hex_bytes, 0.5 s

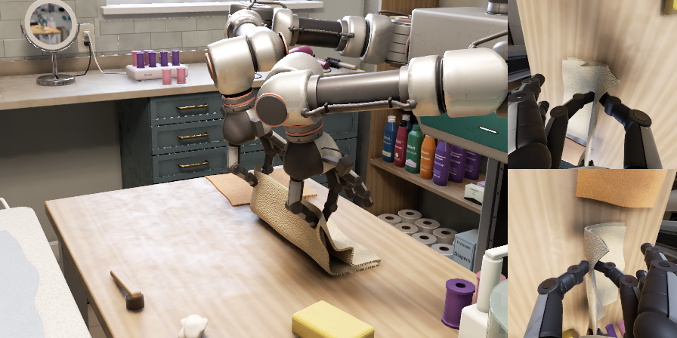R 12 403 1153, 23 97 13, 84 -26 48, 2, tips 0 -12 144, 23 78 145, 0 7 146, -23 78 145. L 117 404 968, 23 96 13, -84 26 -48, 2, tips 0 18 144, 23 -77 145, 0 -2 145, -23 -77 145. Base. Camera 506, 0 32 95, 100 -1 0

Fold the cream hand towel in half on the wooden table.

80045D99F668801803FFF800800800800800800800800800800800800803BA59A49A27F7802FFF800800800800800800800800800800800800800800800
